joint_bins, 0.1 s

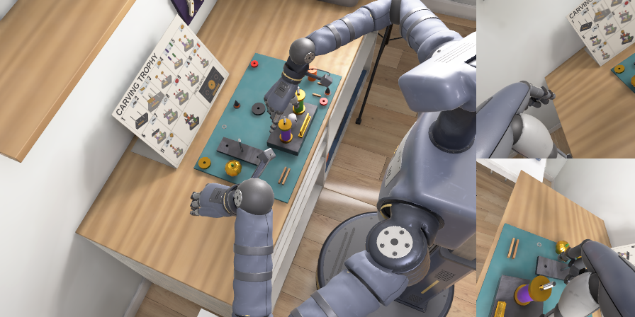R joints 56 56 -66 113 83 -57 -20, 463 -147 965, 0 0 -100, 34 94 0, 68, tips 15 -11 123, 15 102 125, 6 43 75, -10 40 66, -22 39 60. L joints 73 63 -49 133 68 -98 60, 447 240 1162, 0 0 -100, -100 0 0, 96, tips 15 12 123, 21 -106 124, 4 -106 125, -13 -107 122, -28 -104 102. Torso joints 762. Base. Camera 151 502 2114, 30 -36 -88, -90 -41 -13

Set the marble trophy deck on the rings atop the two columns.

128 128 129 128 128 128 132 131 128 129 127 128 125 128 128 128 128 128 128 128 128 128 128 128 128 128 128 128 128 128 255 128 128 128 128 128 128 128 128 128 128 128 128 128 128 128 128 128 128 128
